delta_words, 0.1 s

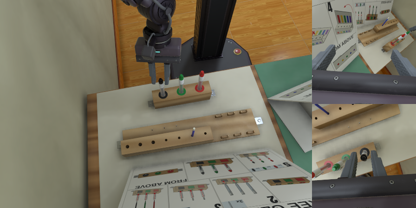R -44 533 314, -4 94 -34, -99 0 12, 26. L 434 427 381, -61 51 -61, -79 -33 52, 110. Base. Camera 1426, -10 91 41, 99 11 0

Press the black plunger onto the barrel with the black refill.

R right 0 L right 0 B500500500
